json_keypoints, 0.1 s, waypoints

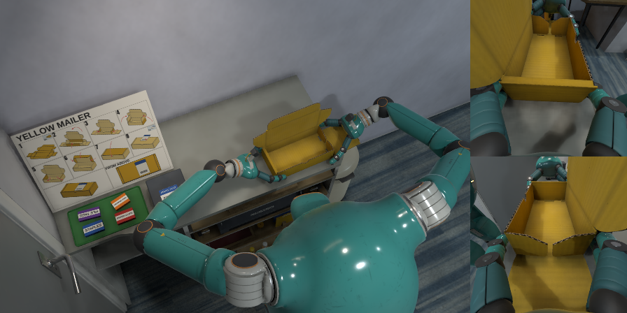R 421 -214 875, -1 94 -34, 100 3 5, 126, tips 0 -74 145, 12 73 147, -12 73 146. L 420 -31 878, 1 -88 -47, -100 -2 0, 105, tips 0 60 146, 12 -63 148, -12 -62 147. Base. Camera -247 338 2332, 45 -16 -88, -39 -92 -4
{"right": {"points": [422.5, -327.3, 916.1, 348.2, -216.8, 871.4, 494.0, -212.1, 879.3], "thumb": [0.0, -74.3, 145.4], "index": [11.5, 73.0, 146.7], "middle": [-11.5, 73.1, 146.2]}, "left": {"points": [418.3, 74.9, 934.5, 357.3, -31.8, 877.9, 482.5, -29.9, 877.7], "thumb": [0.0, 59.7, 146.2], "index": [11.5, -63.5, 147.9], "middle": [-11.5, -61.7, 147.2]}, "base": [0.0, 0.0, 0.000]}

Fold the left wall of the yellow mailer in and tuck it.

{"right": {"points": [422.9, -340.0, 919.1, 348.8, -229.0, 875.2, 494.6, -224.6, 883.5], "index": [11.5, 73.2, 146.8], "middle": [-11.5, 73.3, 146.1]}, "left": {"points": [418.5, 74.7, 934.7, 364.7, -31.5, 877.4, 475.3, -30.2, 877.9], "thumb": [0.0, 33.8, 147.2], "index": [11.5, -48.6, 151.1], "middle": [-11.5, -39.0, 149.1]}, "base": [-0.8, 0.2, 0.000]}
